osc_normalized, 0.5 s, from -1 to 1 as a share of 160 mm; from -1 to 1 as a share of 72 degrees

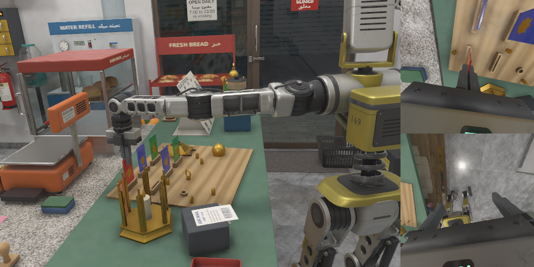R 388 -217 416, 0 0 -100, 0 -100 0, 110. L 222 766 115, 0 0 -100, -46 -89 0, 2. Base. Camera -899 686 603, 93 -16 -34, -18 -98 -5

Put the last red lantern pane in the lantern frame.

[0.000, 0.000, 0.000, 0.000, 0.000, 0.000, -1.00, -0.017, -0.008, 0.131, 0.000, 0.000, 0.000, 1.00, 0.000, 0.000, 0.000]
